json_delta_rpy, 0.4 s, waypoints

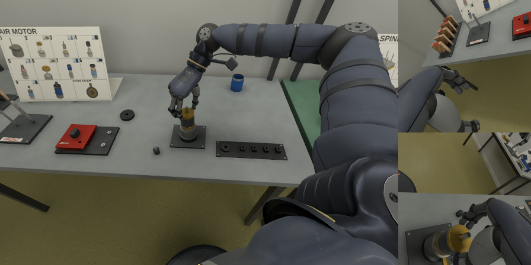R 498 -223 136, 2 2 -100, -22 98 2, 46, tips 14 14 124, 23 75 126, 6 75 126, -10 43 56, -22 42 51. L 435 431 222, 0 -1 -100, -100 0 0, 56, tips 15 -11 124, 24 -82 126, 7 -82 125, -10 -41 66, -21 -39 59. Base. Head -31 50. Camera 116 -40 528, 55 -33 -76, -52 -86 0

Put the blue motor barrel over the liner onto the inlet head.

{"right": {"position": {"x": 3.4, "y": -13.7, "z": 40.0}, "rotation": {"roll": 0.0, "pitch": -0.1, "yaw": -6.3}, "grip": 0.75, "thumb": {"thumb_x": 0.5, "thumb_y": -10.9, "thumb_z": 0.0}, "index": {"index_x": 0.2, "index_y": 15.6, "index_z": 0.0}, "middle": {"middle_x": 0.0, "middle_y": 15.6, "middle_z": 0.0}, "ring": {"ring_x": 0.0, "ring_y": -2.7, "ring_z": 5.3}, "little": {"little_x": 0.5, "little_y": -1.6, "little_z": 4.6}}, "left": {"position": {"x": 0.0, "y": -0.1, "z": 0.0}, "rotation": {"roll": 0.1, "pitch": 0.0, "yaw": -0.2}, "thumb": {"thumb_x": 0.0, "thumb_y": -0.1, "thumb_z": 0.0}, "index": {"index_x": 0.0, "index_y": -0.2, "index_z": 0.0}, "middle": {"middle_x": 0.0, "middle_y": -0.1, "middle_z": 0.0}, "ring": {"ring_x": -0.1, "ring_y": 0.1, "ring_z": -1.4}, "little": {"little_x": 0.0, "little_y": -0.1, "little_z": -0.4}}, "base": {"forward": -0.3, "left": 0.0, "turn_left": 0.0}}
